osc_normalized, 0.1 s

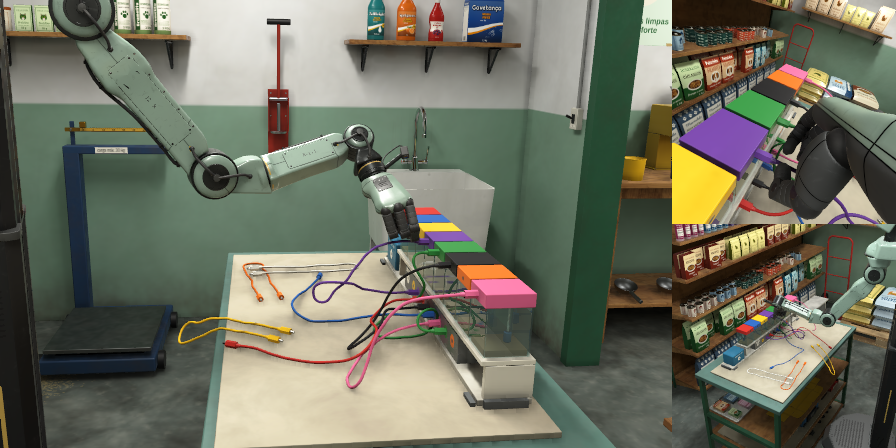R 726 -179 204, 32 -13 -94, -19 -98 7, 6, tips 22 38 128, 24 74 130, 8 52 86, -14 48 80. Base. Camera 30 -1440 595, 37 90 -24, 93 -37 2

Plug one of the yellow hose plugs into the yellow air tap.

[-0.107, 0.035, -0.007, -0.009, -0.017, -0.042, 0.92, 0.000, 0.000, 0.000, 0.000, 0.000, 0.000, -0.001, 0.000, 0.007, 0.000, 0.000, 0.000, 0.000, 0.000, 0.000]
